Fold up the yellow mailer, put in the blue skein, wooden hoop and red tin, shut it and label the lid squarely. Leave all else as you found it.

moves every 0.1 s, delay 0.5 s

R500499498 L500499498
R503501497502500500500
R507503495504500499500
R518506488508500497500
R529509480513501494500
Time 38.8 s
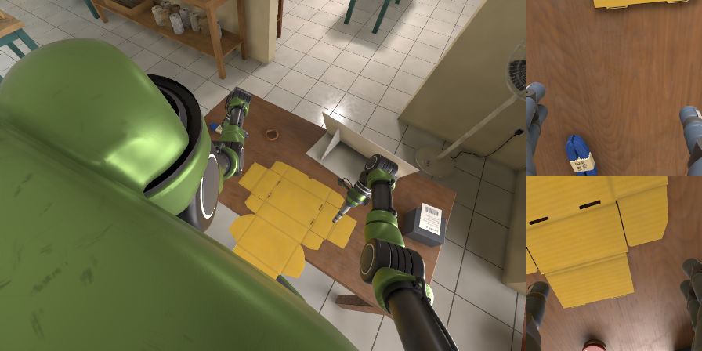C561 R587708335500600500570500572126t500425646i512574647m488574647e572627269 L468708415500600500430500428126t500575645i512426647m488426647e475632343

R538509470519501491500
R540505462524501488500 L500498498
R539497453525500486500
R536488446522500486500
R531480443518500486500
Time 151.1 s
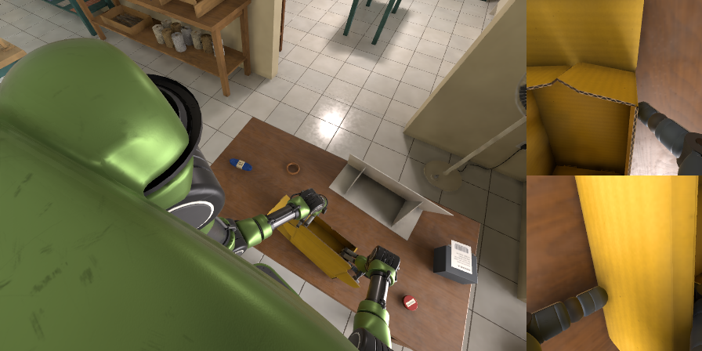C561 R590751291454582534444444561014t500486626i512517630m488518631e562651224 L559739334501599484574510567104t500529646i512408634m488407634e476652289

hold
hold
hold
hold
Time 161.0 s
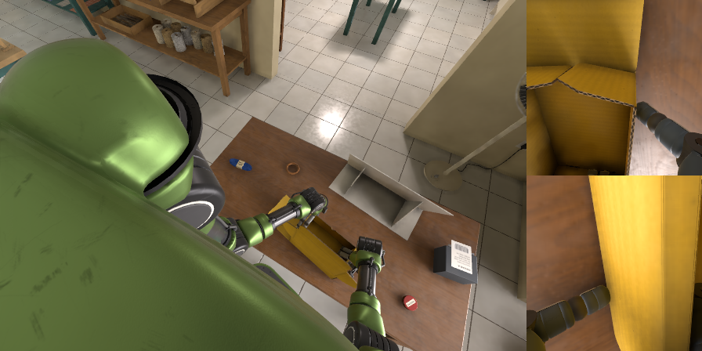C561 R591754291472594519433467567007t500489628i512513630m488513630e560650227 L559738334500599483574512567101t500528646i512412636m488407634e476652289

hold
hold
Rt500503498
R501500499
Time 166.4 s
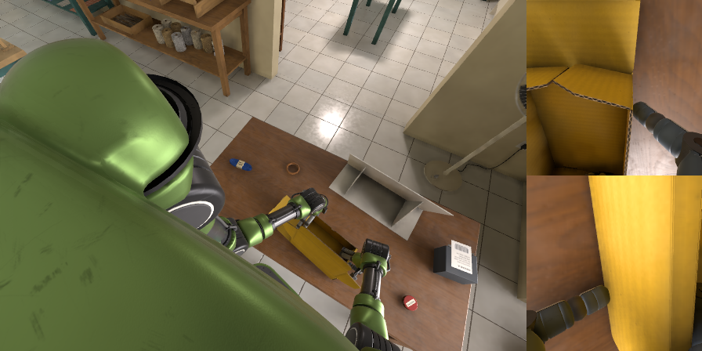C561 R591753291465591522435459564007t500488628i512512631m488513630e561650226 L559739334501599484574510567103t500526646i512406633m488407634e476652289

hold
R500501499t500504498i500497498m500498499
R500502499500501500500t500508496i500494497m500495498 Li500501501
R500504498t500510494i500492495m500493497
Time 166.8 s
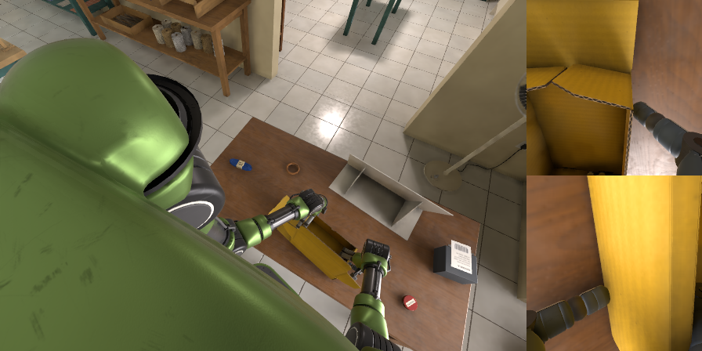C561 R591753291464591522436459564007t500488627i512512631m488513630e562650227 L559739334503599485574508567103t500526646i512404632m488407634e476652289

R501506498499501499500
R500508498499500500500
R500509497498500499500t500508495 L500500499
R500510497498500499500
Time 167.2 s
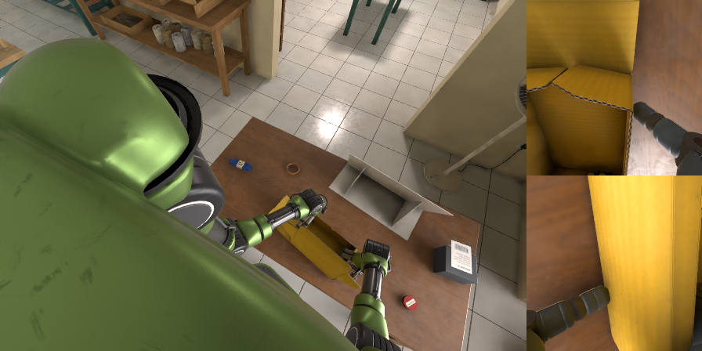C561 R591753291464591522435459564006t500489627i512512631m488513630e562650227 L559739334502599485574509567104t500526646i512403632m488407634e476652289

R500511497t500507497m500493497
R500512497498500500500
R500512497498500500500
hold
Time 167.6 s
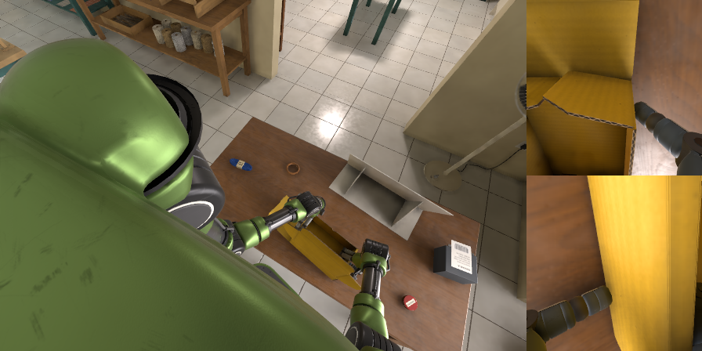C561 R592754291466592521435461565004t500491626i512512630m488512630e562650228 L558741334505599487574505567104t500527646i512404633m488407634e475652288

R499511497
hold
hold
R499508498495499502500t500506497i500490496m500490497
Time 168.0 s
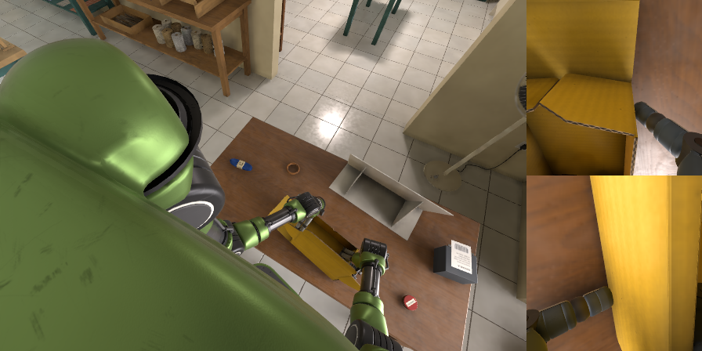C561 R593755291468593520434463565004t500492625i512513629m488513629e563650229 L559741334506599487574504567104t500527646i512404633m488407634e475652288

R499505498490498503500t500510494i500487494m500487495
R500503499486497503500i500486493m500487494
R500501499484497503500t500511493 L501499500
R500500500487498503500 L500495500
L500488499
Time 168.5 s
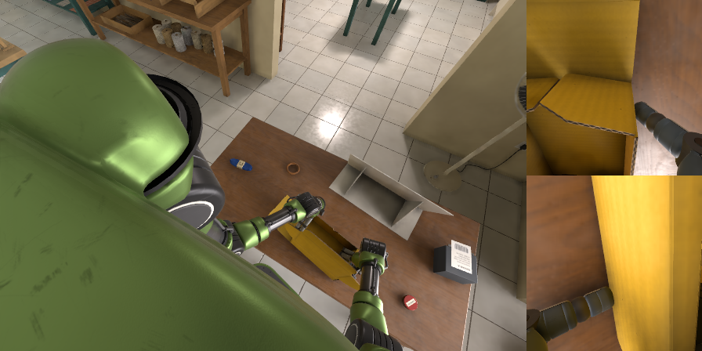C561 R593755291469593519433465566003t500492625i512513629m488514629e563650229 L559741334506599488574504567104t500527646i512404633m488407634e475652288

Rm500488496 L499477499
L498467499
L497459500
L496456501
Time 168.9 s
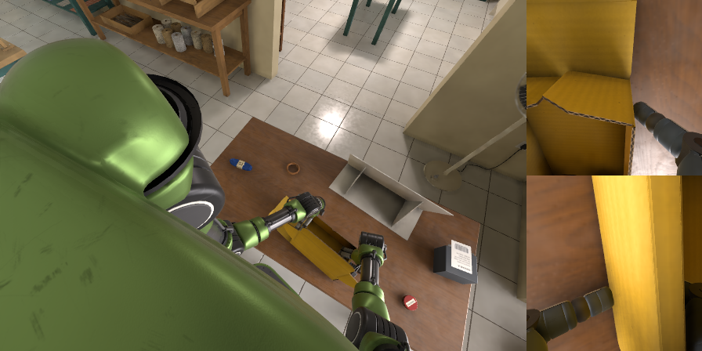C561 R592754290467594505432473568003t500492625i512512630m488513627e566647237 L558741334506599487574504567103t500526646i512404633m488407634e474652287

L496461502
L496471501
L497483500
L499491500
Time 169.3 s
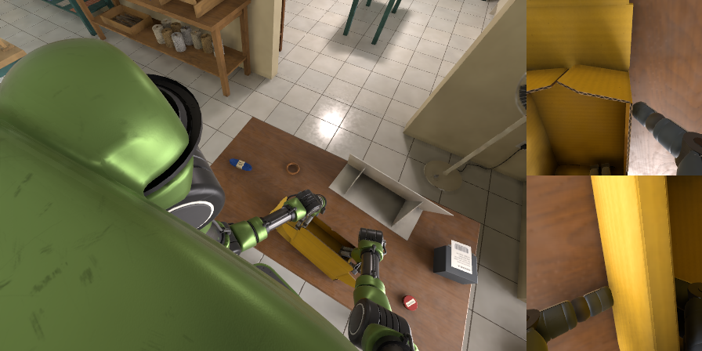C561 R592754290466594502432474568003t500492625i512512630m488513627e567646239 L558733334506599488574504567103t500526646i512404633m488407634e471652285

hold
hold
hold
hold
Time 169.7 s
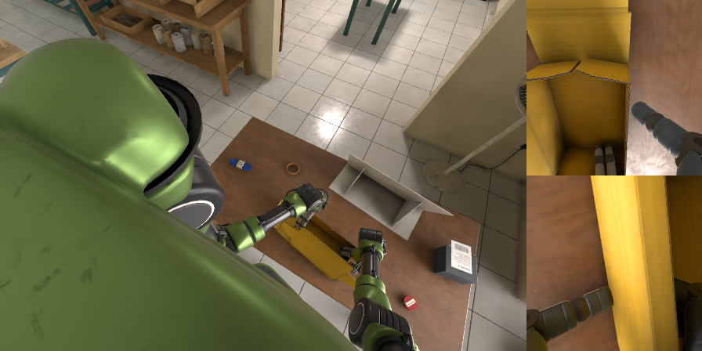C561 R592754290466594502432474568003t500492625i512512630m488513627e567646239 L557722334506599487574504567103t500526646i512404633m488407634e469652284

Lt500502501i500502501m500501501
Lt500514504i500507505m500505504
Lt500532504i500514510m500512509
Lt500542500i500518512m500517511
Lt500533497i500516510m500515509
Lt500521495
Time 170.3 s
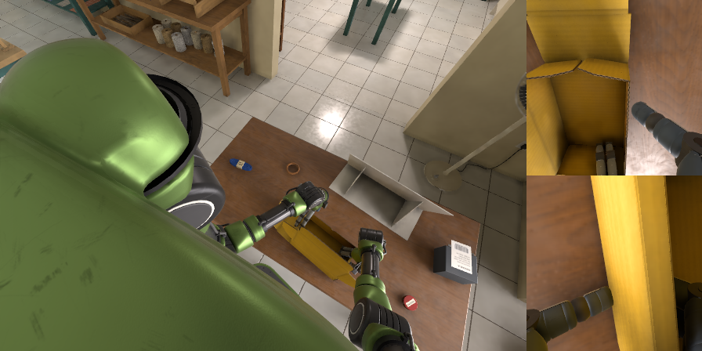C561 R592754290466594502432474568003t500492625i512512630m488513627e567646239 L557722334506599487574504567103t500526646i512404633m488407634e468652284

Li500505502
hold
hold
L496498503499495500500t500492500i500508500m500509500
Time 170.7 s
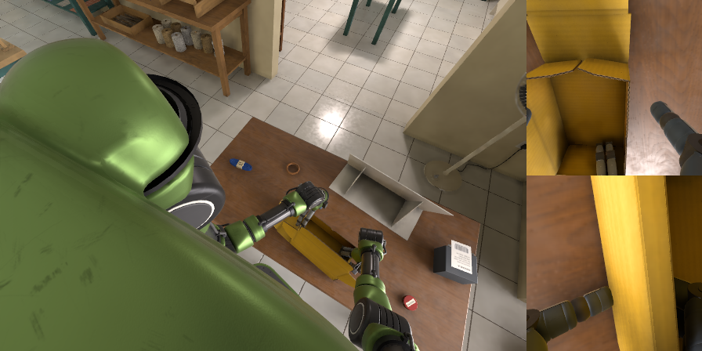C561 R592754290466594502432474568003t500492625i512512630m488513627e567646239 L557722334506599487574504567124t500561650i512418643m488419643e468652284

L492495507496489501500t500488500i500512500m500512500
Ri500486491m500489497 L484491515493479501500t500488500i500512500m500511500
L478488522489471502500t500489499i500511499m500510499
L474486526487465503500t500489500i500511500m500511500
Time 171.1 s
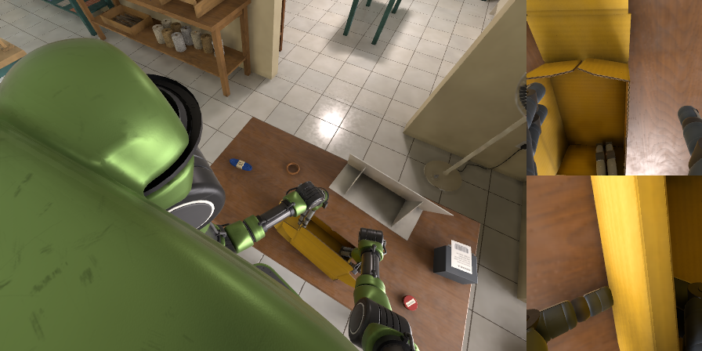C561 R592754290466594502432474568003t500492625i512512630m488513627e567646239 L557722334506599487574504567126t500574645i512426647m488426647e468652284

L471484529486462503500t500488500i500512500m500511500
L471483529486460503500t500494500i500511500m500511500
L469484529486460504500t500492500i500506500m500505500
L468485526485460504500t500497500
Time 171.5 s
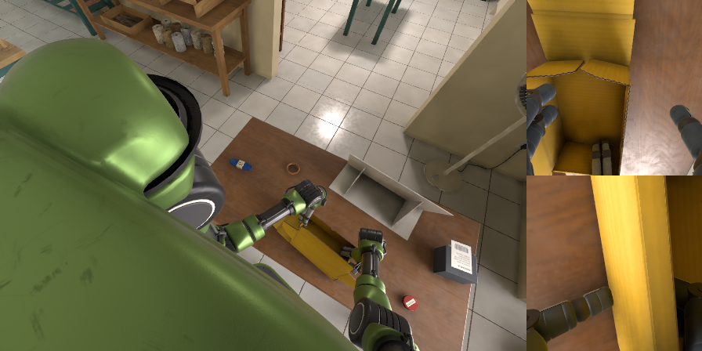C561 R592754290466594502432474568003t500492625i512512630m488513627e567646239 L554720337507598484565508576107t500562646i512438647m488438647e469652284

L467487523485460505500t500494500i500504500m500504500
L465489518486460506500t500485499i500513500m500513500
L463492513486460507500t500497500i500502500m500502500
L462495507486461508500t500504500i500497500
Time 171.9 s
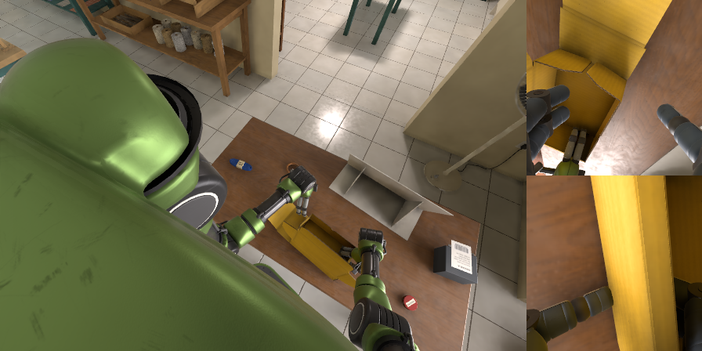C561 R592754290466594502432474568003t500492625i512512630m488513627e567646239 L546715345513595473530522593082t500551646i512452647m488451647e471652285

L461497505485461508500t500508500i500494500
L459500504485461509500
L457505507486463508500
L456519514489471507500
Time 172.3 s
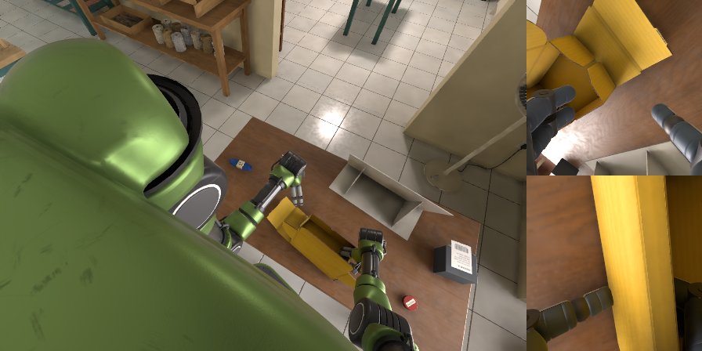C561 R592754290466594502432474568003t500492625i512512630m488513627e567646239 L536712352522591466489537592064t500540645i512459647m488458647e473652287

L457535521492480505500
L465550523496489503500
L474559519
L486562511
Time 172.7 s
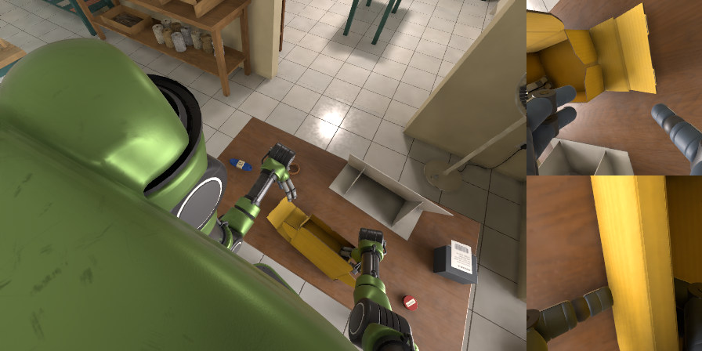C561 R592754290466594502432474568003t500492625i512512630m488513627e567646239 L524711354530588462451548572075t500547645i512455647m488455647e473652288

L494560504
L499549500
L501537498
L501521499
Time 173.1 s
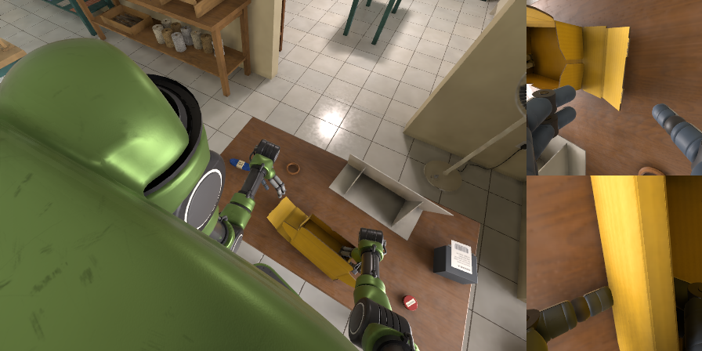C561 R592754290466594502432474568003t500492625i512512630m488512627e567646239 L512721360535586462434551555075t500547645i512454647m488454647e474652293

L501511499
Ri500486490m500490498
hold
hold
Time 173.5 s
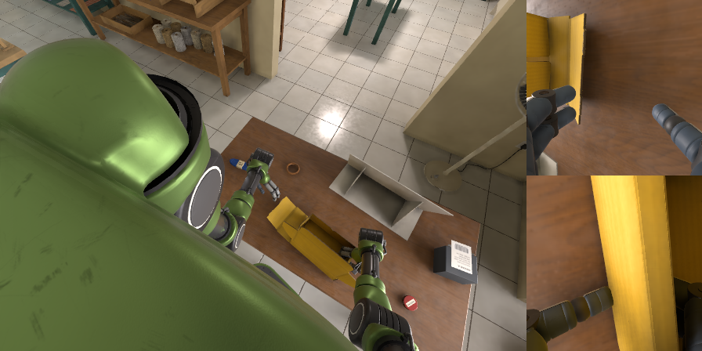C561 R592754290466594502432474568003t500492625i512512630m488512627e567646239 L510739362534586462433551554075t500547645i512454647m488454647e476651298

L500499499
hold
hold
hold
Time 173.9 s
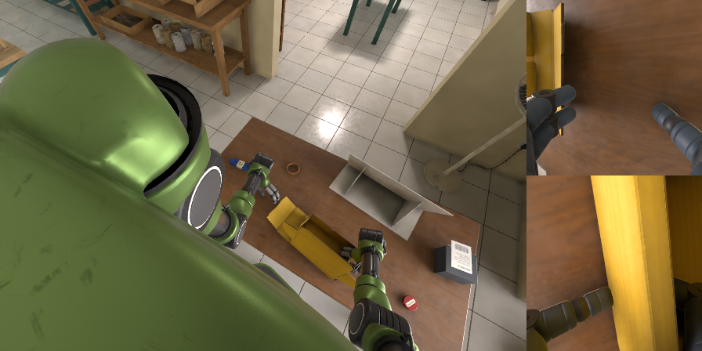C561 R592754290466594502432474568003t500492625i512512630m488512627e567646239 L510743362534586462433551555075t500547645i512454647m488454647e477651299

L499499499
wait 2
L498504500502500503500
L498508500505500506500
L506510493509500510500
L516509485511501512500
L524504478508501509500
L527498475503500503500
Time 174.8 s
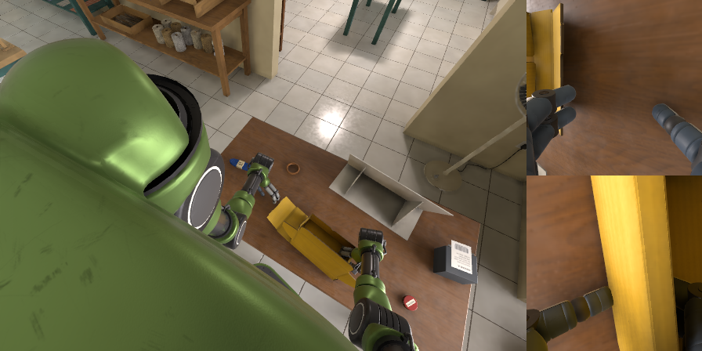C561 R592754290466594502432474569003t500492625i512512630m488512627e567646239 L510743362534586463433550555075t500547645i512454647m488454647e476651299

L525489476495499495500
L521482477490499489500m500495500
L519476479491499490500
L518470482494500493500m500496500
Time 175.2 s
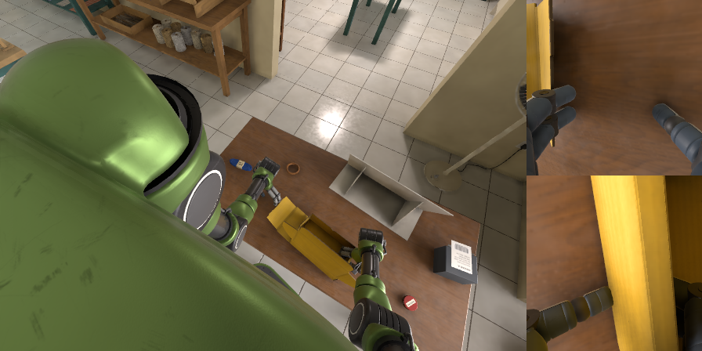C561 R592754290466594502432474569003t500492625i512512630m488512627e567646239 L512746360524593471429537559074t500547645i512454647m488457647e477652295

R498502499 L515471484
L512476487498500498500
L508485491
hold
